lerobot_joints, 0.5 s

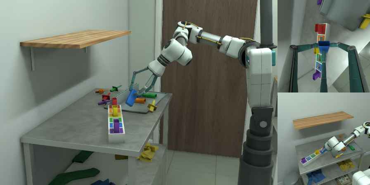R joints 113 21 -106 124 58 -81 -61, 622 64 142, 63 5 -78, -77 19 -61, 31, tips 0 -27 199, 24 15 200, -9 6 195. Torso joints 260. Base. Camera 292 1532 567, 20 -94 -27, -98 -21 1
{"j1.pos": 113.3, "j2.pos": 21.0, "j3.pos": -105.8, "j4.pos": 124.0, "j5.pos": 58.0, "j6.pos": -80.6, "j7.pos": -61.4, "grip.pos": 18, "thumb_x.pos": 0.0, "thumb_y.pos": -27.2, "thumb_z.pos": 198.7, "index_x.pos": 24.0, "index_y.pos": 15.4, "index_z.pos": 199.6, "middle_x.pos": -8.9, "middle_y.pos": 5.5, "middle_z.pos": 194.6, "t1.pos": 260.4, "forward.pos": 0.0, "left.pos": 0.0, "turn_left.pos": 0.0}

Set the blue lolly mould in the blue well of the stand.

{"j1.pos": 118.9, "j2.pos": 2.1, "j3.pos": -114.0, "j4.pos": 110.3, "j5.pos": 54.6, "j6.pos": -68.3, "j7.pos": -108.4, "grip.pos": 9, "thumb_x.pos": 0.0, "thumb_y.pos": -14.8, "thumb_z.pos": 195.9, "index_x.pos": 12.0, "index_y.pos": -1.8, "index_z.pos": 194.8, "middle_x.pos": -8.9, "middle_y.pos": 4.9, "middle_z.pos": 194.5, "t1.pos": 260.7, "forward.pos": 0.0, "left.pos": 0.1, "turn_left.pos": 0.0}
